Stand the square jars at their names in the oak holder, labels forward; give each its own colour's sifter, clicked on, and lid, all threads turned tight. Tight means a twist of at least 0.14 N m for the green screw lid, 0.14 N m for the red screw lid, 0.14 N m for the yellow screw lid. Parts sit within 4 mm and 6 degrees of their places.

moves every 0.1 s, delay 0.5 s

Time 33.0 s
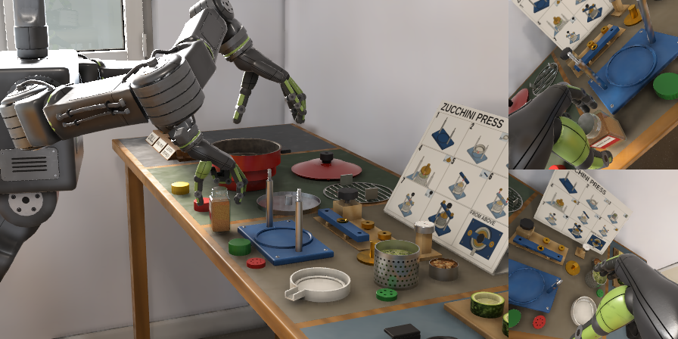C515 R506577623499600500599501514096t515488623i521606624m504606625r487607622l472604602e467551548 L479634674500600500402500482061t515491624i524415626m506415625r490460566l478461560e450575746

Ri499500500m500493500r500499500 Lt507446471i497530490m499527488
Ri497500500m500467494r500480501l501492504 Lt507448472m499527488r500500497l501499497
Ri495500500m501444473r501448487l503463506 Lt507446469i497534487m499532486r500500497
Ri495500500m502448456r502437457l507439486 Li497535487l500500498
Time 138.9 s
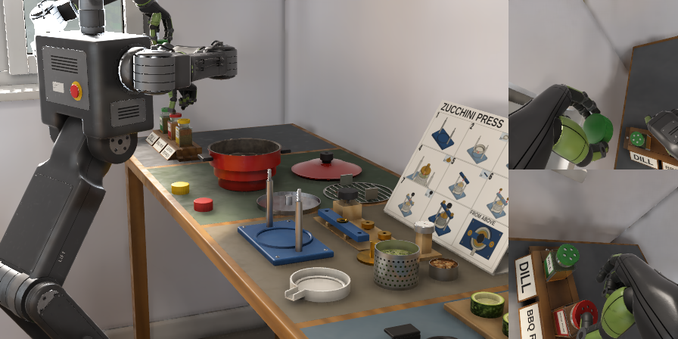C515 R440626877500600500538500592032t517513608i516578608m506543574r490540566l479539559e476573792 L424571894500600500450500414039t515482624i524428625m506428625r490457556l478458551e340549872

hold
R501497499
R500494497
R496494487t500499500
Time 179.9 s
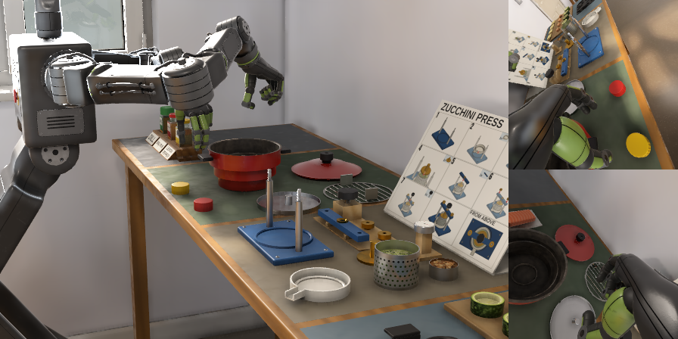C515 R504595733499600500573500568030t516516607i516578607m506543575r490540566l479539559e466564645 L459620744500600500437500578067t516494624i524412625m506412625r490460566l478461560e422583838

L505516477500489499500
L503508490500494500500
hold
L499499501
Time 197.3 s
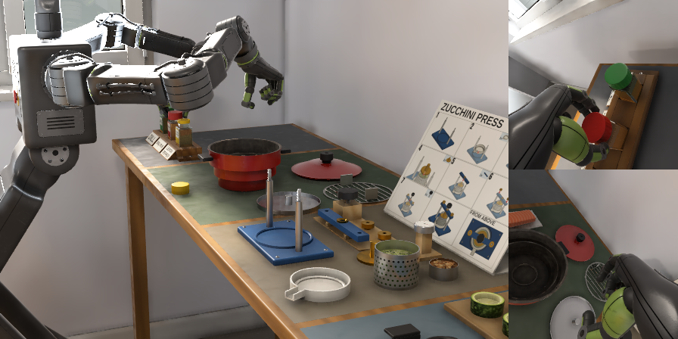C515 R504595733499600500573500568030t516516607i516578607m506543575r490540566l479539559e466565645 L436626871500600500594500467042t515482625i524425626m506425626r490459566l478461560e388558863

L498499500500553500500l501500498
L498499500501555500500r500500497l500500498
L499499500501555500500t501475493i498513497r500500497l500500498
L499500500500555500500
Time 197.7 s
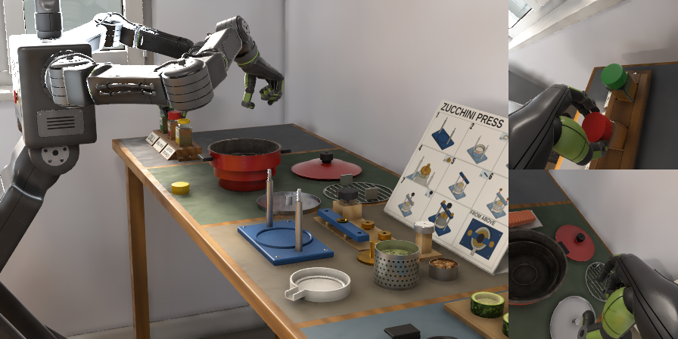C515 R504595733499600500573500568030t516516607i516578607m506543575r490540566l479539559e466565645 L436626871500600499589500454039t516479624i524425625m506425625r490459563l479461557e386558864

L499500501500555500500t501474493r500499497l500499498
L499499501501555500500
L499499501501552500500
L499500501500549499500m499512497r500499499l500499498
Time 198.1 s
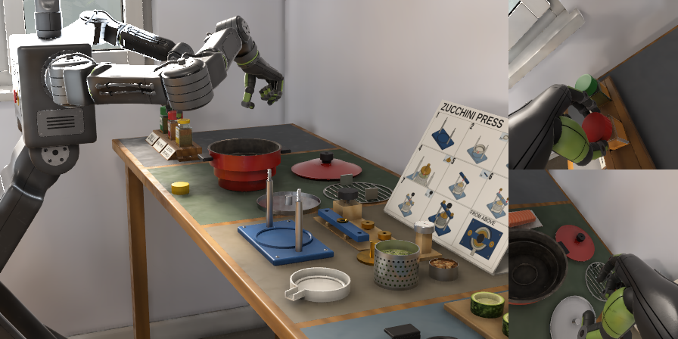C515 R504595733499600500573500568030t516516607i516578607m506543575r490540566l479539559e466564645 L436626871500600500534499406038t516480624i525427625m507427625r490459561l479460555e373556867

L499500501500546499500
L499500500500543500500
L499500500500540500500r499499499
L499500501499538500500
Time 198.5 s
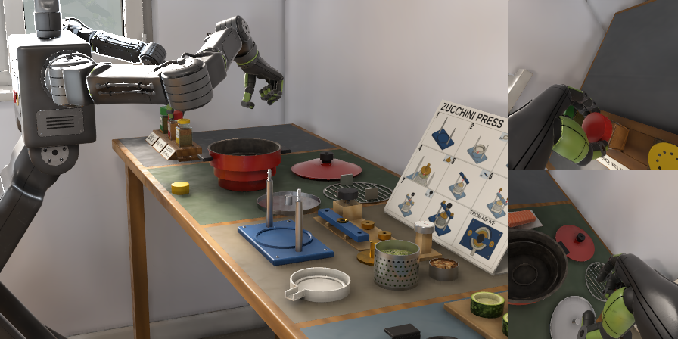C515 R504595733499600500573500568030t516516607i516578607m506543575r490540566l479539559e466564645 L436626871500600499455499411038t516480624i524427625m507427625r490459557l478460553e351564868

L499500501499538500500
L499500500499539500500
L499500500499540500500
L500500500499541500500
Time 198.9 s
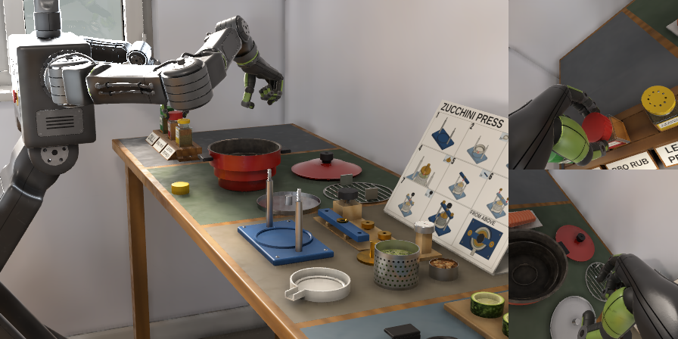C515 R504595733500600500573500568030t516516607i516578607m506543575r490540566l479539559e466564645 L436626871499600500408500460038t516480624i524427625m506427625r490458557l478459551e338570866

L500499500499545500500
L500499499499550500500
L500500499500554500500
L500499499500556500500t500475493
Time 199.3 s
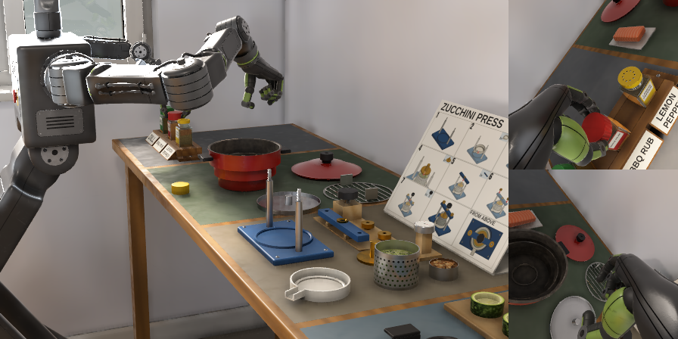C515 R504595733499600500573500568030t516516607i516578607m506543575r490540566l479539559e466564645 L436626871500600501401499516038t516480624i524427625m506427625r489457556l478459551e338569866

L500499499500556501500e559496496
L500500498500555501500
L500499498500550501500e549495490
L500499499500539501500
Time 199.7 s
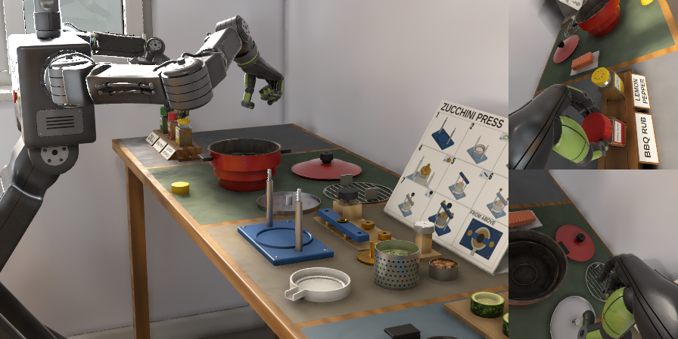C515 R504595733500600500573500568030t516516607i516578607m506543575r490540566l479539559e466564645 L436626871500600500432500573038t516480624i524427625m506427625r489457556l478459551e352566869

L499499499500526501500t497475493
L499499499500513501500
Lt494475493m501511496
hold
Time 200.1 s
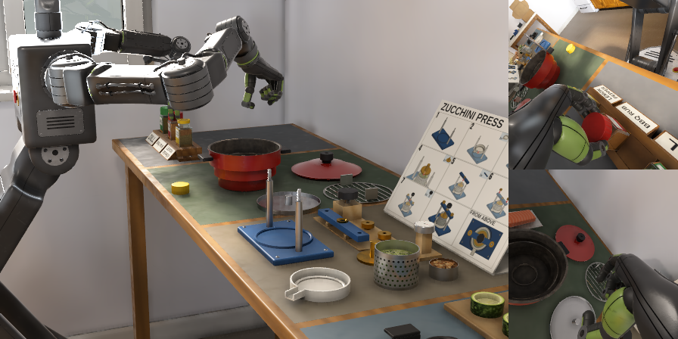C515 R504595733499600500573500568030t516516607i516578607m506543575r490540566l479539559e466564645 L436627871501600500506500600038t516480624i524426625m505427625r489457556l478459551e374565868

hold
L499499499500505500500
L499499499500509500500t492475493
L499498499500507500500
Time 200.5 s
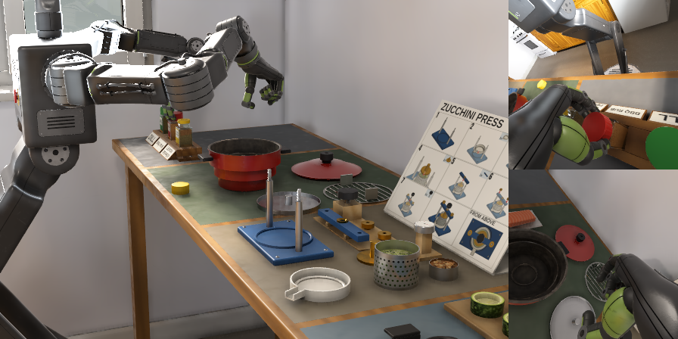C515 R504595733499600500573500568030t516516607i516578607m506543575r490540566l479539559e466564645 L436627871500600500545500589038t519479624i524426625m505427625r489457556l478459551e384564865

hold
Lt490475493m502511497
hold
Lt493482496i499510499m501508498
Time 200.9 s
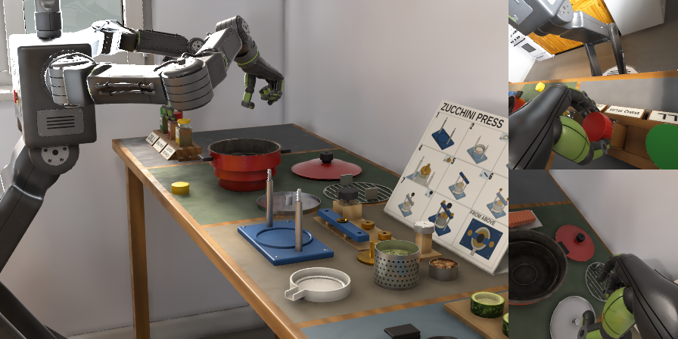C515 R504595733500600500573500568030t516516607i516578607m506543575r490540566l479539559e466564645 L436627871500600500549500587037t519479624i524426625m505427625r489457556l478459551e384564865

Lt497494499i500503500m500503499
L498497500t500501500i500499500m500499500
L498491500t500503500i500497500m500497500
L499484498t500505500i500495500m500495500e500490498
L500475490500497499500t498514500i500486500m500486500r500500503l500501504
L501470480500492500500t497512500i500490500m501486500r500501504l500501503
L502474465500484500500t497508500m501491500r500502507l501502506
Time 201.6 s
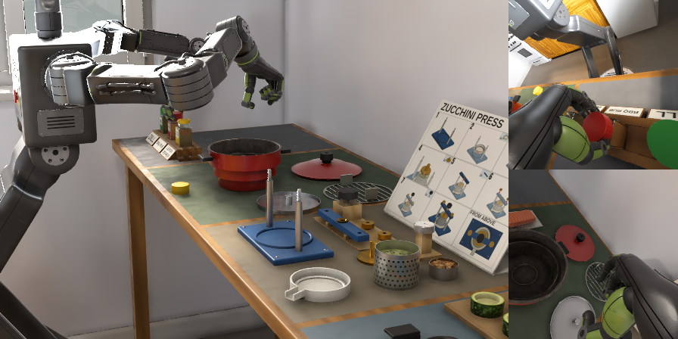C515 R504595733499600500573500568030t516516607i516578607m506543575r490540566l479539559e466564645 L436626871500600499551500586039t519480624i524425626m505427625r489457556l478459551e385564865

L505481452500478500500m501498500r500501504l501501503
L505490444500474500500r500499504e478494504
L506497439500472500500r500500502l500500502
L506501437499471500500r500500502
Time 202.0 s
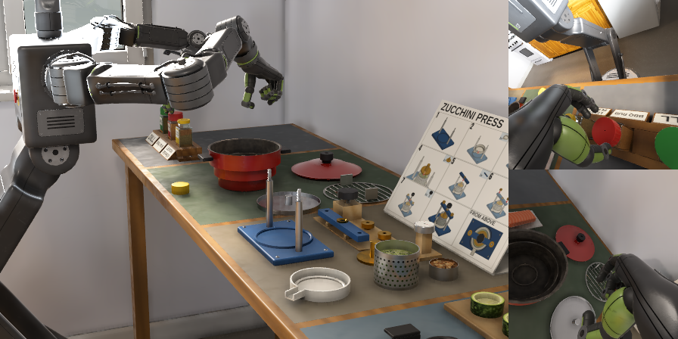C515 R504595733499600500573500568030t516516607i516578607m506543575r490540566l479539559e466564645 L436619869501600500549500587058t518489625i524416626m505417625r490457557l478459552e384560865

L506501437499470499500
L506502438499470499500r500501501l501500502e490497501
L506503438499471499500r500501501e498492499
R499499499 L507503437499471499500e507489497
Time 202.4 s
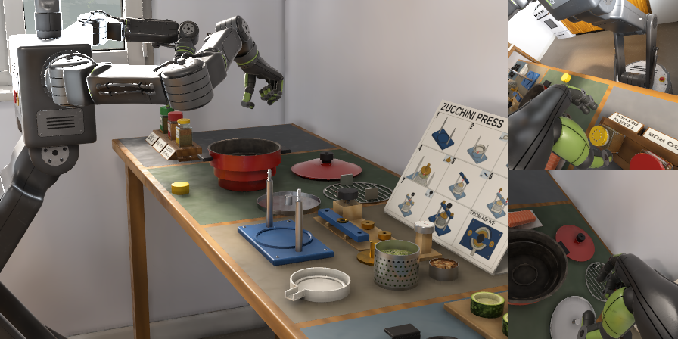C515 R504595733499600500573500568030t516516607i516578607m506543575r490540566l479539559e466564645 L438613849500600501519499598067t516494625i524413626m506412625r490458563l478461556e375557867

L507502438499471499500r500500501e515482494
L505502446499474499500r500500501e520473490
L504501455499478499500e524469486
L504501459499481499500
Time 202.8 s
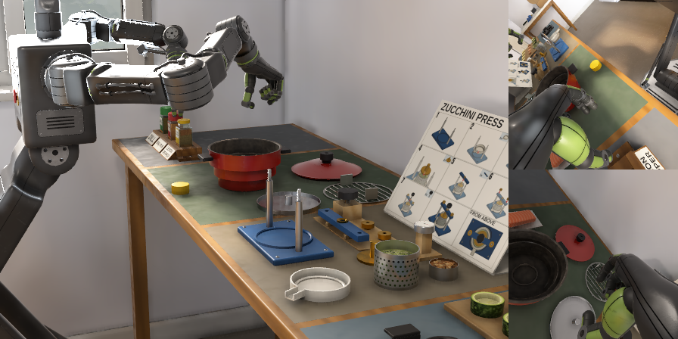C515 R504595733499600500573500568030t516516607i516578607m506543575r490540566l479539559e466564645 L442614822500600501476499597066t516494625i524413626m506412625r490459565l478461559e368557868

L503501461500482499500e532476481
L503502463500483500500e534491485
L503501463499482500500e537505487
L504502459499480499500e547516483
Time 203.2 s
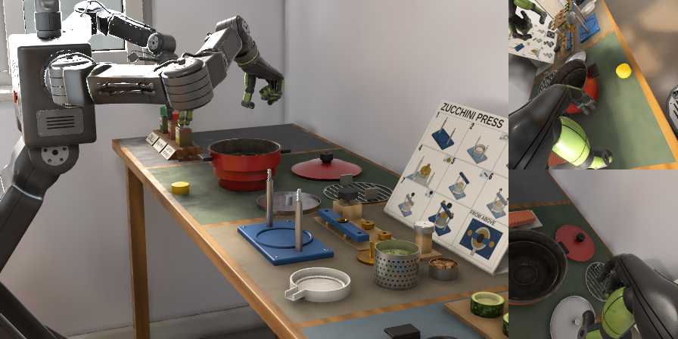C515 R504595733499600500573500568030t516516607i516578607m506543575r490540566l479539559e466564645 L444615798500600501441499580066t516494625i524413626m506412625r490459566l479461560e374549865

L505503451499476499500e560516469
L506507446499474499500
L506517448499475499500
L504529457499480499500
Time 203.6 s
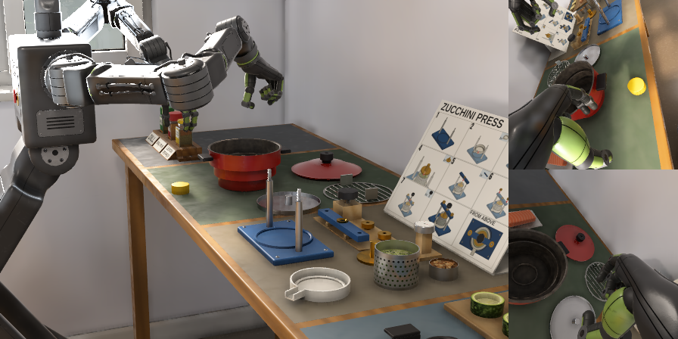C515 R504595733499600500573500568030t516516607i516578607m506543575r490540566l479539559e466564645 L446616782499600501422499563066t516494625i524413626m506412625r490460566l479461560e387539858

L502541470499485499500
L501543482499490499500e527534468
L499533491499495499500
L500519497500497500500m500498500
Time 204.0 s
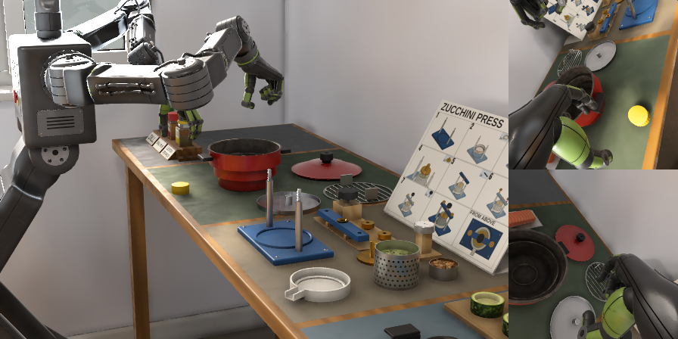C515 R504595733499600500573501568030t516516607i516578607m506543575r490540566l479539559e466564645 L449618761500600501406499533066t516494625i524413626m506412625r490460566l479461560e411544845

L501508500
Lm500498500
hold
Lm499498500
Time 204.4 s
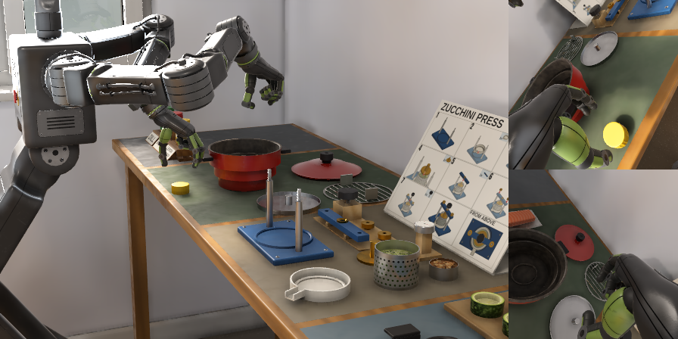C515 R504595732500600500573500568030t516516607i516578607m506543575r490540566l479539559e466564645 L450635749500600500401500515065t516494625i524413626m506415625r490460566l479461560e430556825

L498501503
L497507503
L497514504
L497520504
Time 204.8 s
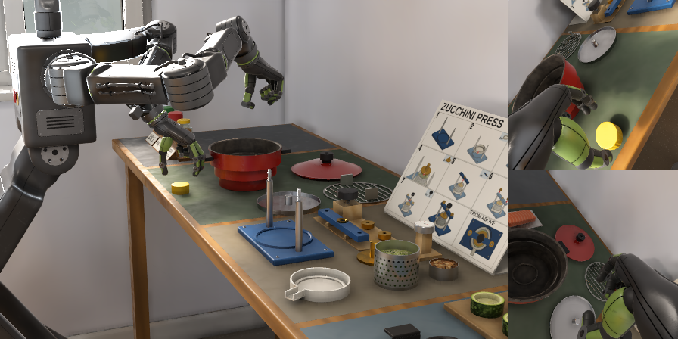C515 R504595733499600500573500568030t516516607i516578607m506543575r490540566l479539559e466564645 L450638748500600500401500513066t516494625i524413626m507413625r490460566l479461560e432561823

L498521504e500522502
L499516502e500522503
L499508501m500501500e498517503
hold
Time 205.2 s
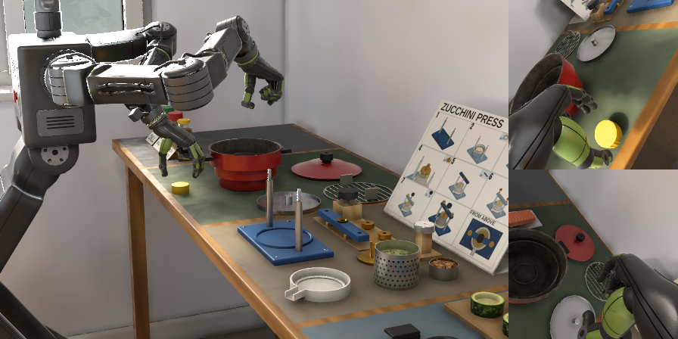C515 R504595733499600500573500568030t516516607i516578607m506543575r490540566l479539559e466564645 L450640748500600500401500513067t516494625i524413626m507412625r490460566l479461560e432562823

L499499500500500500500
hold
hold
Lt499490500i500510500m500511500
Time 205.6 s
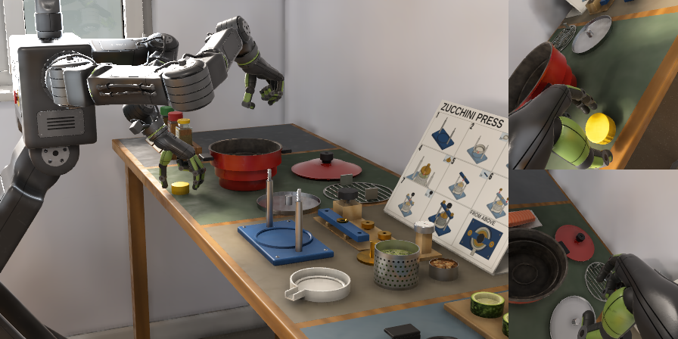C515 R504595733499600500573500568030t516516607i516578607m506543575r490540566l479539559e466565645 L450648749500600500401500513067t516494625i524413626m506412625r490460566l479461560e432570824

L498499501t499488500i500511500m500512500
L498500501i500511500m500512500
Lt500490500i500507500
Lt500492500i500505500m500505500
L499499500t500501500i500501500m500501500
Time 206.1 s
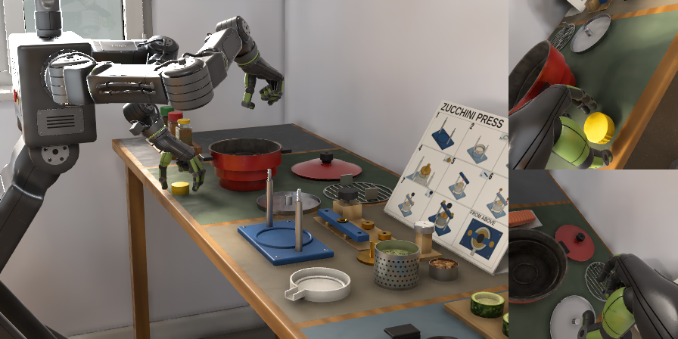C515 R504595733499600500573500568030t516516607i516578607m506543575r490540566l479539559e466564645 L450649749500600500401500513066t516494625i524413626m506412625r490460566l479461560e432572824

Lt501496499i499505499m500503499r500500499l500500499
Lt502489498i499508499m500506498r500500497l500500497
L499497501t502483496i499509498m500507497l501500497
L499491501m500506498r500500497
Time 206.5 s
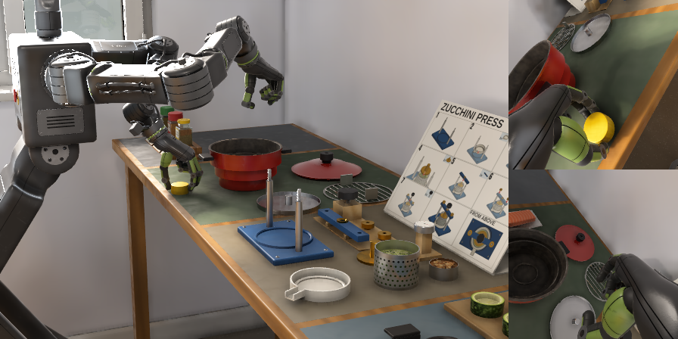C515 R504595733499600500573500568030t516516607i516578607m506543575r490540566l479539559e466564645 L449649749500600500401500513043t515483625i524425626m506425625r490460566l479461560e432572824

L499483501t501488498m500506499r500500497l501499498
L498469504500497500500l501500498
L498457508500494500500t500488498r500500497l500500498e495471507
L498449514500490500500r500500497l500500498e492464508
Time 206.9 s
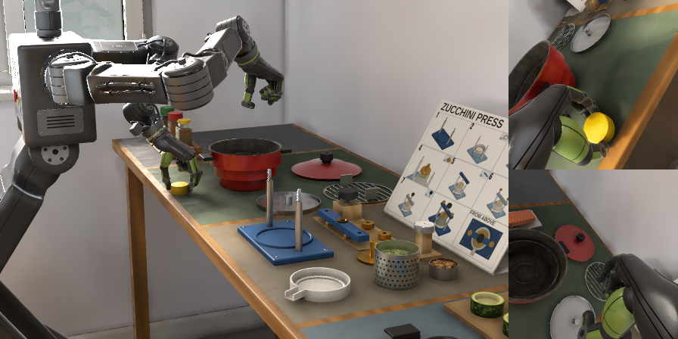C515 R504595733499600500573500568030t516516607i516578607m506543575r490540566l479539559e466564645 L449649749500600500401500513040t515482625i524426626m506428625r490460564l478461558e432572824

L497448522500485500500t501485498i499509499l500500498e487463513
L497457534500477500500t501484497i499510499m500507498r500499497l500499498
L496470545500469500500t501482497m500508498l500499498
L497481555500462500500
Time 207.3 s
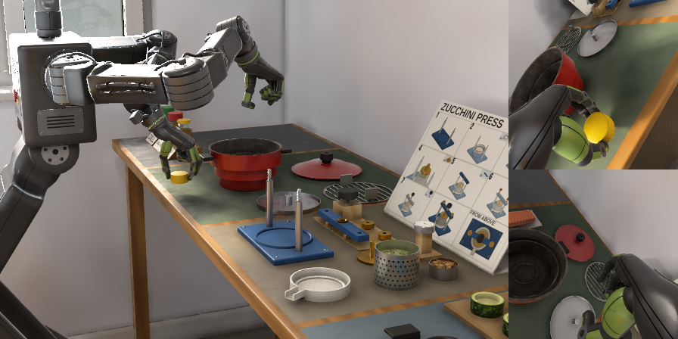C515 R504595733499600500573500568030t516516607i516578607m506543575r490540566l479539559e466564645 L449639750500600500400500510039t515481624i524426625m506429625r490460561l479460555e431567825

L497490561500458500500i499510498r500499499l500499499e482493521
L497494563500456500500l500499499e479483519
L497495563501456500500e476474517
L497495563501456500500t501482496r500499499e474476516
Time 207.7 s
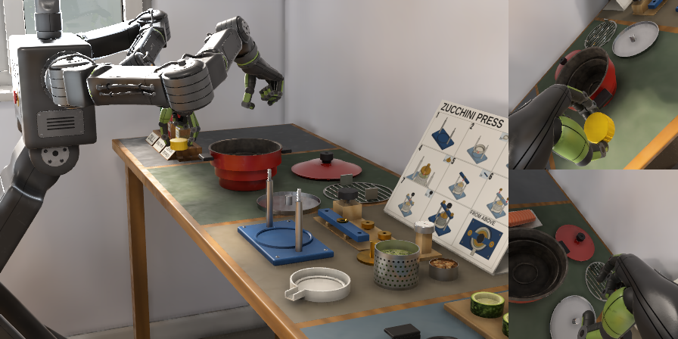C515 R504595733499600500573500568030t516516607i516578607m506543575r490540566l479539559e466565645 L449620762500600500402500483039t515481624i524427626m506429625r490459558l479460553e426553831

L496494564500455500500e473481516
L496494564500455500500e474491519
L497494564501456500500e476491515
L497495564501456500500e479496513
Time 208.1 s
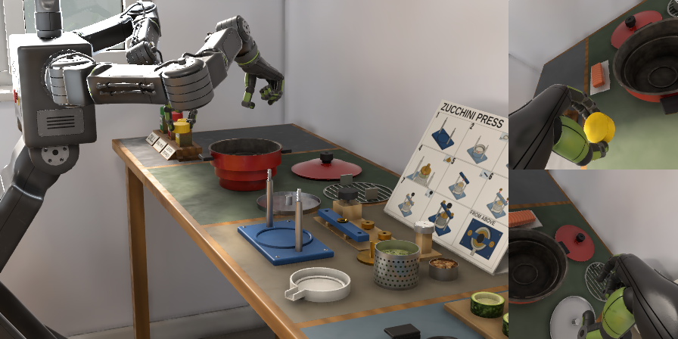C515 R504595733499600500573500568030t516516607i516578607m506543575r490540566l479539559e466564645 L448616787500600499430500429038t515481624i524427626m506429625r490458557l478458551e417548840

L497495563500456500500e481502514
L497501560500458500500e486509513
L497507554501463500500
L497510539501473500500
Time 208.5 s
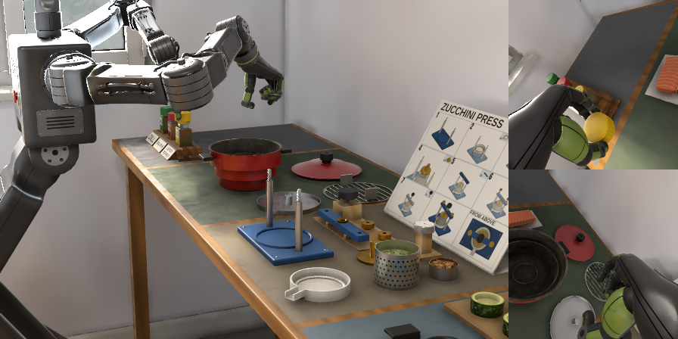C515 R504595733500600500573500568030t516516607i516578607m506543575r490540566l479539559e466564645 L446613814500600499487499401038t515481624i524427626m506429625r490458556l478458551e406540848

L498508523501484500500
L499505510501493500500t502485497i499509498m500506498r499499500
Lt501488498i499508499m500505499
hold
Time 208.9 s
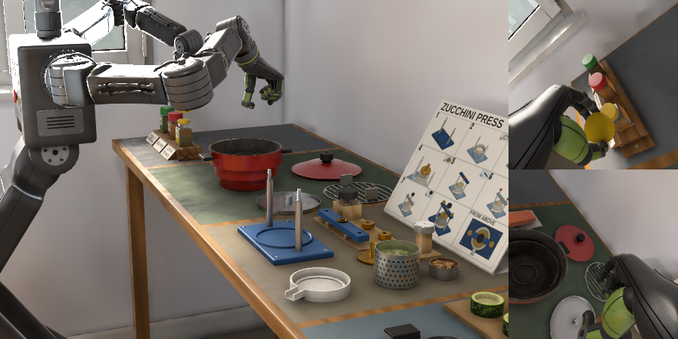C515 R504595733499600500573500568030t516516607i516578607m506543575r490540566l479539559e466564645 L446613840500600499548500412038t515481624i524427626m506429625r490458556l478458551e397540854

L499498499500500499500
Li499508498
L498500500
L495504497501500496500
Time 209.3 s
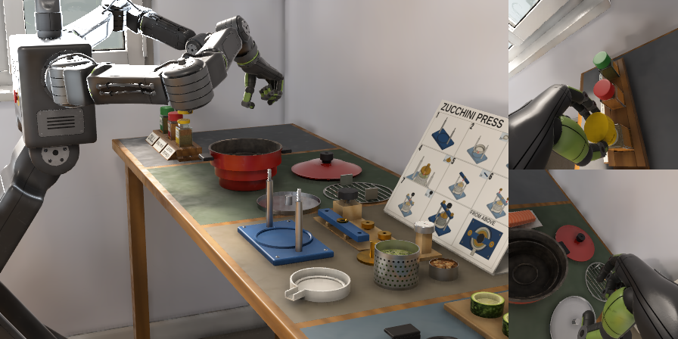C515 R504595733499600500573500568030t516516607i516578607m506543575r490540566l479539559e466564645 L445616849499600500566500425039t515481624i524427626m506429625r490457556l478458551e396545856

L492507494502500493500
L492508494503500492500
L495507497503500493500
L498506499
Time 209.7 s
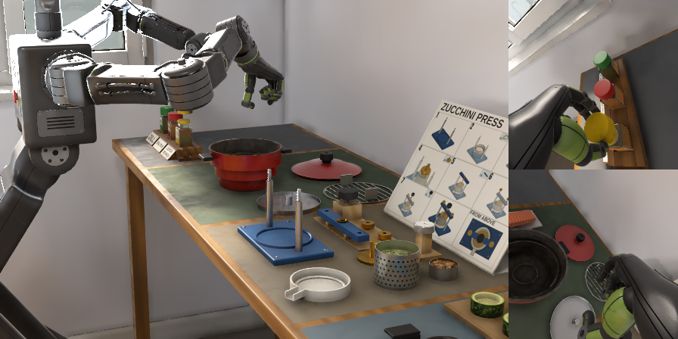C515 R504595733500600500573500568030t516516607i516578607m506543575r490540566l479539559e466564645 L445616849500600500566500425039t515482624i524427626m506429626r489457556l478458551e395545856

L499504500
L500502500
L501500500
L501499500
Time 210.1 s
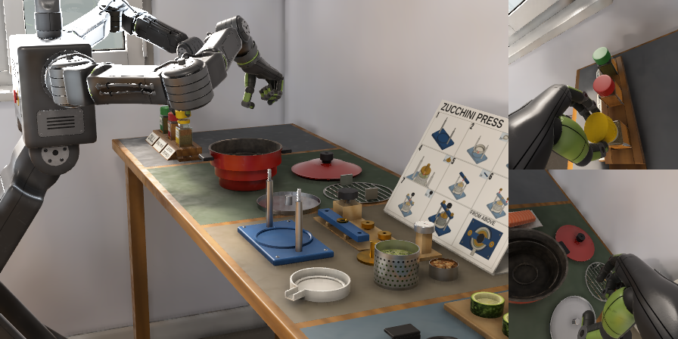C515 R504595733499600500573500568030t516516607i516578607m506543575r490540566l479539559e466564645 L443619847510599504566496425039t515482624i524427626m506429626r489457556l478458551e393546858

L501499500
L500501500500500501500
L500502500499500502500
L500502501498500504500
